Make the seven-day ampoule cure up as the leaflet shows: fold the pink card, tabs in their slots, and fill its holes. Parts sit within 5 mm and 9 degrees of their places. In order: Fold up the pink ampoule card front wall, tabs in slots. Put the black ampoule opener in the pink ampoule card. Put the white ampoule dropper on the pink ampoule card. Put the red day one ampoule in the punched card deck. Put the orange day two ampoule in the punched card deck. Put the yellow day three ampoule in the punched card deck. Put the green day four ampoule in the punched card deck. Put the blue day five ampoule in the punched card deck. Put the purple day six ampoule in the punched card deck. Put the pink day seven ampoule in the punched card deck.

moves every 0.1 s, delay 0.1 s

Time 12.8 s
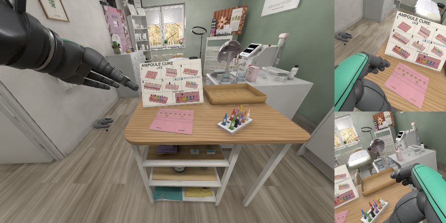C532 R599512285448551569567474570096t515488623i521606624m504606625r487607622l472604602e614575209 L474515322564566539554498416096t515512623i521394624m504394625r487393622l472396602e388533279 E516518

hold
B501498503
B503494513
B507488526
B511482539
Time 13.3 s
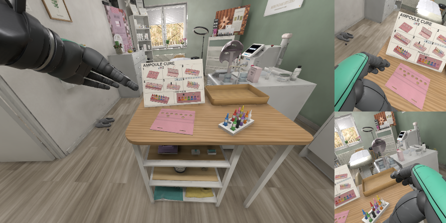C532 R599511285448551569567474570096t515488623i521606624m504606625r487607622l472604602e615575209 L474515322564566539554497416096t515512623i521394624m504394625r487393622l472396602e388533280 E516518

R502501501 L502500501 B515477550
B518473561
B520469569
B522467576
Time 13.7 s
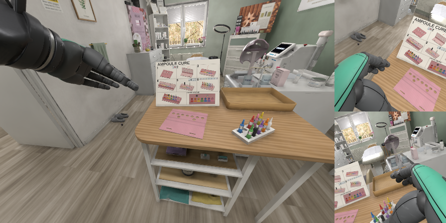C532 R599512285448551569567474570096t515488623i521606624m504606625r487607622l472604602e614575209 L474515322564566539554497416096t515512623i521394624m504394625r487393622l472396602e388533279 E516518

B524465580
B525464582
B524464581
B523466578
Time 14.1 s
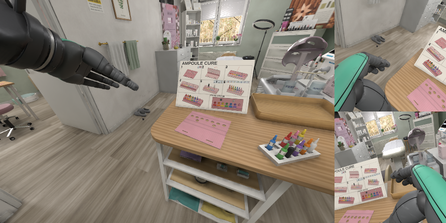C532 R599512285448551569567474570096t515488623i521606624m504606625r487607622l472604602e614575209 L474515322564566539554497416096t515512623i521394624m504394625r487393622l472396602e388533279 E516518

B521468573
B519471566
B516474557
B513479546
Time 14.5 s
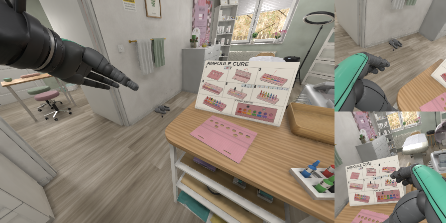C532 R599512285448551569567474570096t515488623i521606624m504606625r487607622l472604602e614575209 L474515322564566539554497416096t515512623i521394624m504394625r487393622l472396602e388533279 E516518

B509485533
B506491520
hold
hold
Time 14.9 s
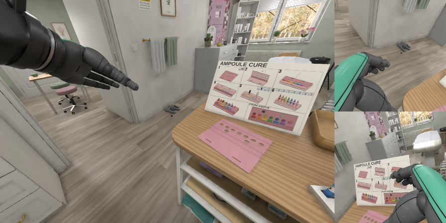C532 R599512285448551569567474570096t515488623i521606624m504606625r487607622l472604602e614575209 L474515322564566539554497416096t515512623i521394624m504394625r487393622l472396602e388532279 E516518

hold
hold
hold
hold
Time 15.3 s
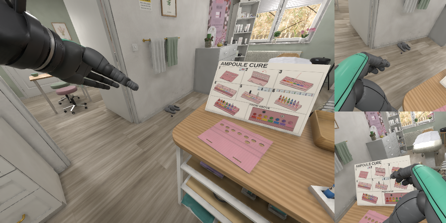C532 R599512285448551569567474570096t515488623i521606624m504606625r487607622l472604602e614575209 L474515322564566539554497416096t515512623i521394624m504394625r487393622l472396602e388533279 E516518

E488502
E463508
E428515
E395523
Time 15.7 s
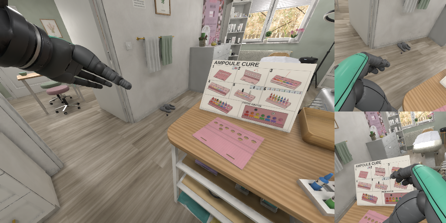C534 R592511296441551563559474577096t515488623i521606624m504606625r487607622l472604602e616575222 L464514319559566546563497422096t515512623i521394624m504394625r487393622l472396602e383532267 E509520

E374527
E370528
E385525
E415518
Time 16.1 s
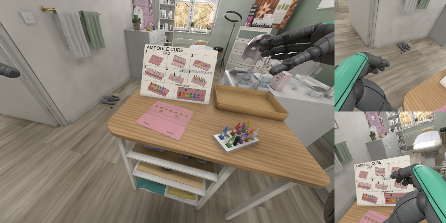C539 R548509332418551527515474595096t515488623i521606624m504606625r487607622l472604602e605573278 L424512291530566568592497462096t515512623i521394624m504394625r487393622l472396602e378530206 E480526

hold
hold
hold
hold
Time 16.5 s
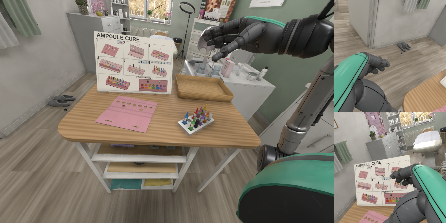C540 R531509339415551513499474597096t515488623i521606624m504606625r487607622l472604602e595572295 L415512278519566572597497477096t515512623i521394624m504394625r487393622l472396602e384529187 E470528

hold
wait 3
Li498500500m500512501r500507501l500501500
Li496500500m500543488r500533498l502518507
Li495500500m501558464r502561474l505549500
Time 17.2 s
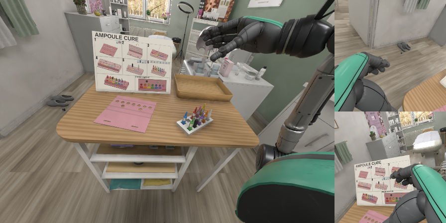C540 R530509339415551513499474597096t515488623i521606624m504606625r487607622l472604602e595572295 L415512278518566573597497477094t515512623i519394624m504412625r487406623l472401605e384529187 E470528

Lm502543455r502554453l507562474
Li498500500m502519466r504529452l505543454
Ll503514462
Lm500502493r500501492l501500481
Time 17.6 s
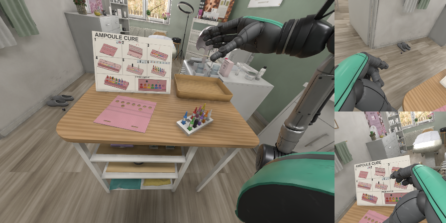C540 R530509339415551513499474597096t515488623i521606624m504606625r487607622l472604602e595572295 L415512278518566573597497478072t515512623i516395624m506456579r490460571l478462567e384529187 E470528

Lm500500496r500500495l501499493
Rm500499500 Lm500500497
Ri498500500m500488501r500494501l500499500 Lr500500498
Ri496500500m500457488r500467498l502482507 Lr500500499
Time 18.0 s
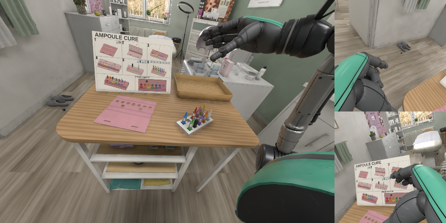C540 R530509339415551513499474597096t515488623i521606624m504603626r487605622l472604602e595572295 L415512278518566573597497477072t515512623i515394624m506457575r490460567l479461560e384529187 E470528

Ri495500500m502442464r502439474l505451500
Rm502457455r502446453l507438474
Ri498500500m502481466r504471452l505457454
Rr502493474l503486462
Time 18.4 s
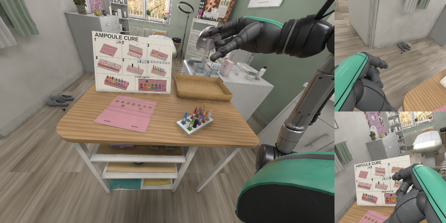C540 R530509339415551513499474597071t515488623i516604624m506545582r490541579l478539580e595572295 L415512278519566573597497477072t515512623i515394624m506457574r490460567l479461560e384529187 E470528

Rm500498493r500499492l501500481
Rm500500496r500500495l501501493
R499502501500499499500t500505501i500495501 L502501502500501501500t500495501i500504501
R496506504501496497500t500510501i500490501 L505504505500504502500t500490502i500510502
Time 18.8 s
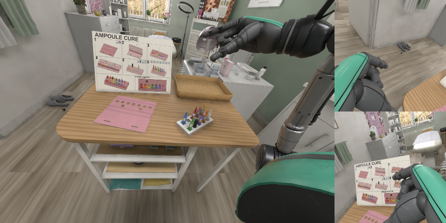C540 R530509339415551512498474597070t515489623i515604624m506544575r490540568l479539560e595572295 L415512278518566572597498477070t515511623i515396624m506457574r490460566l479461560e384530187 E470528

R492513508503493494500t500512501i500488501m500500499 L509509510499509504500t500489501i500512501
R488519511504490490500t500511499i500487495r500500499 L513513516499513506500t500487500i500513500
R485523513504488488500t500511494i500487488 L516516520499516508500t500490500i500511500
R484524515505486488500t500512486i501487483 L518517521499517509500t500489500i500512500
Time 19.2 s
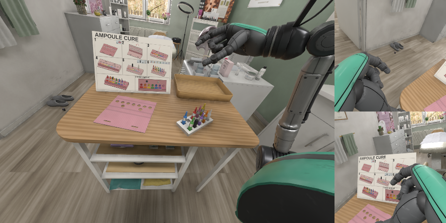C540 R526516342421561504482471594044t515505623i516585620m506544574r490540567l479539560e595572295 L420517284525569568592505461046t515496625i516412625m506457574r490460566l479461560e383532188 E470528

R484526515506486488500t501511484i501490488 L519518521499517509500t500495500i500505500
R484525515506486488500t501509488i501490494 L519518522500517509500t500496500i500505500
R484525514506486487500t501511494i501490499 L519519522501517509500t500497500
R483524514506487488500t500510498i500495500 L520519522502516509500t500497500
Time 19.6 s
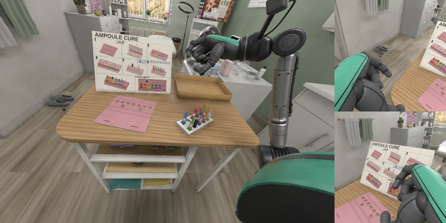C540 R520527348433574494458469585024t517519607i517571608m506544574r490540566l479539560e595570296 L428525293531574560579516441036t515489625i516420626m506457574r490460566l479461560e383536193 E470528

R483525513507487488500t501510500i501495500 L521519523503516510500t500497500
R484525514507486489500t500501499i501496498r500500499l500500499 L522520524503516510500i500504500
R484525514507486489500t500495500i500498500l500499500 L522521524503516510500t500491499i500511499m500500498r500499498l500500498e502511515
R484525513507486489500t500499500i500499500l500500501 L522521524504515511500t500499500i500501500m500499500r500500499l500501500
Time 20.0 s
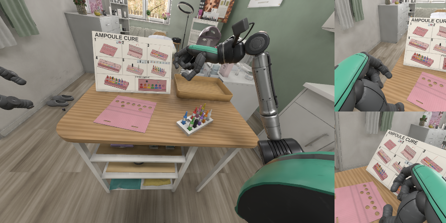C540 R513539353448585489437470572016t517524606i518566607m506543574r490540566l479539559e595566300 L437533303533576555560528425029t515485624i516425625m506457574r490460566l479461559e384541200 E470528

R483525513508486488500t500503500l500500501 L522521523506515511500i500496500m500500501l500500501
R483525513508486489500 L523522524506514511500m500500501r500500501l500500501
R483525513507486489500t500503499i500496499l500500499 L524522525507513511500
R484525513507486489500t501510496i502489495m500500498r500501498l500500498 L525523526508513512500
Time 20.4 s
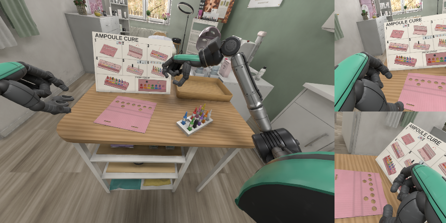C540 R507550359464593490419475554012t517527606i518565607m506543574r490540566l479539560e590563305 L446543313531578555539542418032t515486625i515421625m506456574r490460566l479461560e386548208 E470528

R484525513507486489500t500501500i500499500m501500500r500500501l501500500 L525524525508513513500
R483525512508486489500i499504502m500500501r500500501l500500501 L525524525509511513500
R483526512508486489500t500496502l500500501 L525524526510510512500e510516521
R483527512508486490500 L525524526510510513500
